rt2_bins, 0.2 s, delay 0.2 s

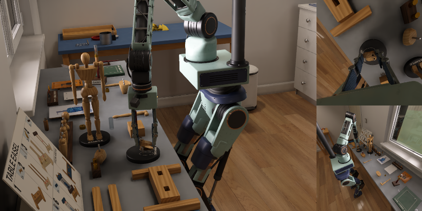R 353 376 73, 0 0 -100, 97 -22 0, 45. Base. Camera 561 1679 723, -18 -91 -37, -98 21 -5

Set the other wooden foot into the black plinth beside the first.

0 128 128 128 128 128 128 190 128 128 128
